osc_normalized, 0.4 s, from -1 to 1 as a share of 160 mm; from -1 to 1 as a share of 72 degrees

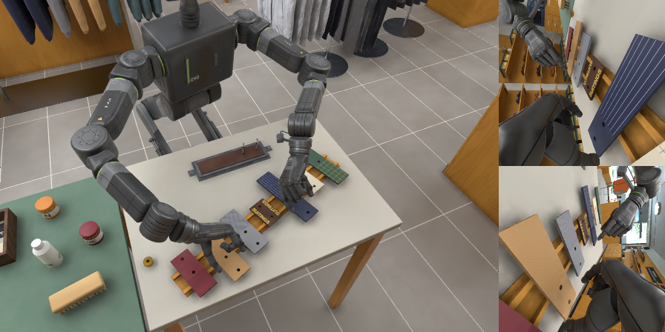R 695 -328 52, 64 5 -77, -8 100 0, 45, tips 15 6 125, 15 88 126, 6 44 75, -10 41 66, -22 40 59. L 683 -59 51, 64 5 -77, -7 100 0, 45, tips 15 -6 125, 15 -88 126, 7 -43 75, -10 -40 66, -21 -39 60. Base. Camera 1026 -527 872, -50 40 -76, 63 78 0

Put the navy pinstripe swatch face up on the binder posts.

[0.000, 0.000, 0.000, 0.000, 0.000, 0.000, 0.07, 0.000, 0.000, 0.000, 0.000, 0.000, 0.000, 0.000, 0.000, 0.000, 0.000, 0.000, 0.000, 0.000, 0.000, 0.000, -0.001, 0.015, -0.090, 0.000, 0.000, 0.000, 0.07, 0.000, 0.000, 0.000, 0.000, 0.000, 0.000, 0.000, 0.000, 0.000, 0.000, 0.000, 0.000, 0.000, 0.000, 0.000, 0.000, 0.000, 0.000]
